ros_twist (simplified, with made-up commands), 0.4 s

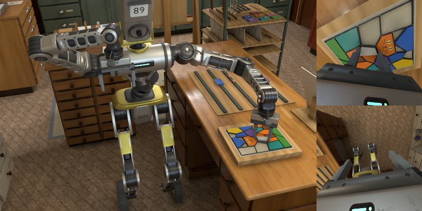R 318 -126 352, 0 0 -100, 0 -100 0, 110. L 425 468 53, 0 1 -100, -61 -79 0, 49. Base. Camera 1397 -177 931, -83 16 -54, 22 98 -5

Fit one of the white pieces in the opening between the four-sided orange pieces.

right_twist: {linear: {x: 0.000, y: 0.000, z: 0.000}, angular: {x: 0.00, y: 0.00, z: 0.00}}
right_gripper: {position: 0.110}
left_twist: {linear: {x: 0.000, y: 0.000, z: -0.014}, angular: {x: 0.00, y: 0.00, z: 0.00}}
left_gripper: {position: 0.059}
cmd_vel: {linear: {x: 0.000, y: 0.000}, angular: {z: 0.000}}
